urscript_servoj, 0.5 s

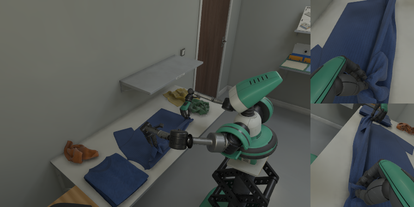R joints 65 28 -40 58 87 -96 -58, 561 -179 67, -26 2 -96, 15 99 -1, 1, tips 14 34 125, 21 51 126, 4 50 127, -13 47 121, -28 49 109. L joints -60 131 47 77 137 -55 -34, 546 268 85, -34 0 -94, -67 71 24, 0, tips 16 -43 125, 22 -58 126, 5 -55 126, -12 -49 122, -27 -83 110. Torso joints 229. Base. Camera -223 1165 1170, 55 -65 -53, -77 -64 -2
servoj([1.1427, 0.4913, -0.6921, 1.0098, 1.5176, -1.6718, -1.0109]) # right
rq_move(252) # right
set_thumb([0.014, 0.034, 0.125]) # right
set_index([0.021, 0.051, 0.126]) # right
set_middle([0.004, 0.050, 0.127]) # right
set_ring([-0.013, 0.047, 0.121]) # right
set_little([-0.028, 0.049, 0.109]) # right
servoj([-1.0530, 2.2922, 0.8128, 1.3468, 2.3967, -0.9574, -0.5972]) # left
rq_move(255) # left
set_thumb([0.016, -0.043, 0.125]) # left
set_index([0.022, -0.058, 0.126]) # left
set_middle([0.005, -0.055, 0.126]) # left
set_ring([-0.012, -0.049, 0.122]) # left
set_little([-0.027, -0.083, 0.110]) # left
set_torso([0.229])
set_base([0.000, 0.000, 0.0000])

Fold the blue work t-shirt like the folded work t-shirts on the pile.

servoj([1.1789, 0.4317, -0.7153, 0.8632, 1.4954, -1.6710, -1.0739]) # right
rq_move(255) # right
set_thumb([0.017, 0.056, 0.118]) # right
set_index([0.020, 0.039, 0.121]) # right
set_middle([0.005, 0.042, 0.122]) # right
set_ring([-0.013, 0.046, 0.121]) # right
servoj([-1.1790, 2.3923, 0.8528, 1.1552, 2.4636, -1.0111, -0.6688]) # left
set_thumb([0.021, -0.088, 0.097]) # left
set_index([0.020, -0.032, 0.114]) # left
set_middle([0.005, -0.040, 0.118]) # left
set_base([0.000, 0.000, 0.0004])
